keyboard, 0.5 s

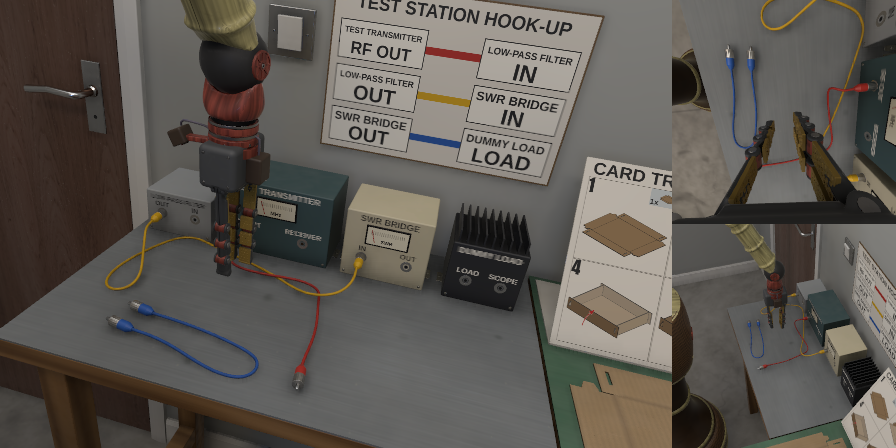R -109 395 625, 0 100 1, 30 -1 95, 30. Camera 495, 5 46 88, 99 -11 0

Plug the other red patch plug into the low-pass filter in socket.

> d64 f2 s68 e41
